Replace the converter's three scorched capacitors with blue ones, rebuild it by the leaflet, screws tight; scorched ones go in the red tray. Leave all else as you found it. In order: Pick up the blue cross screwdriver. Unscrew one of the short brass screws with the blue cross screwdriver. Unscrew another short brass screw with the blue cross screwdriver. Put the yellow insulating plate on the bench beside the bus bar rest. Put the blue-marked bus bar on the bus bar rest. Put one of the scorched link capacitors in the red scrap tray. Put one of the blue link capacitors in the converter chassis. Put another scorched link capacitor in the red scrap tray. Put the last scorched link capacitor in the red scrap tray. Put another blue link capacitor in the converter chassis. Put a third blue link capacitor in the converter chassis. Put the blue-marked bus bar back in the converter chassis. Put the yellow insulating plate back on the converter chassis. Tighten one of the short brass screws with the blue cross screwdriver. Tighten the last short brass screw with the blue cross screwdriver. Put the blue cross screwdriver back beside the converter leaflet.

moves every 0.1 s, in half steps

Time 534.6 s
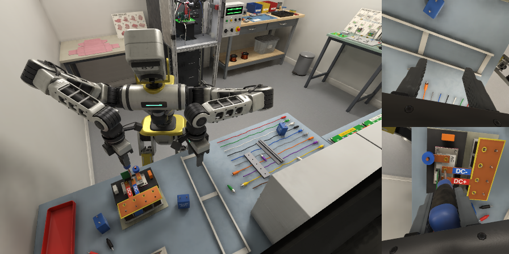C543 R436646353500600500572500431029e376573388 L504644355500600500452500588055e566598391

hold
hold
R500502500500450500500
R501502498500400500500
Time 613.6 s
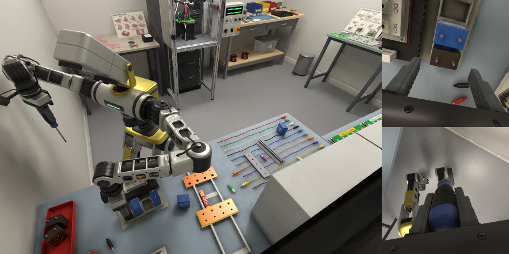C543 R351629395500600500410500543029e304593446 L436675323500600500548500412072e506620340

L500534500
L500546500
L500550500
L500548500
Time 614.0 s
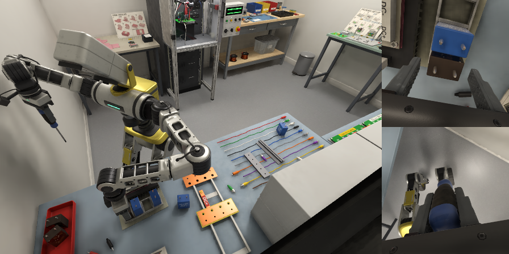C543 R351629395500600500410500543029e304593446 L436684323500600500548500412072e506623339

L500536500
L500522500
L500510500
hold
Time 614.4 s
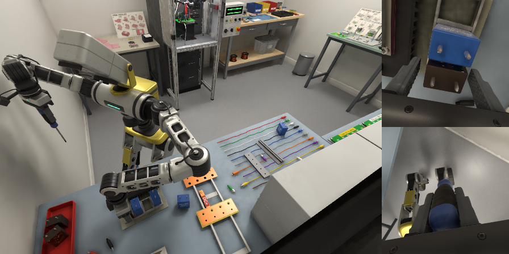C543 R351629395500600500410500543029e304593446 L436690323500600500548500412072e506625339

hold
L500500500500500500460
L500500500500500500460
L500500500500500500460
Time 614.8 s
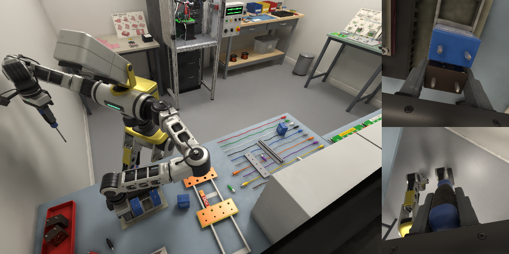C543 R351629395500600500410500543029e304593446 L436690323500600500548500412050e506625339

L500500500500500500490
L500500500500500500490
L500500500500500500490
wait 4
L500486500
L500466500
L500442500e501472503
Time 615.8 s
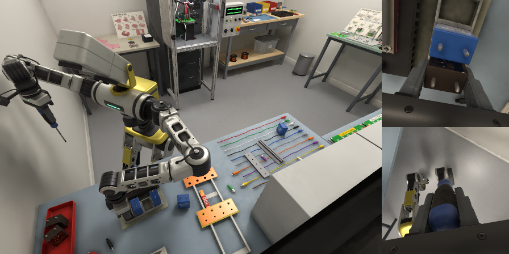C543 R351629395500600500410500543029e304593446 L436687323500600500548500412050e506624339

L500422500
L499408502
L498408503500498500500
L486422515500490500500
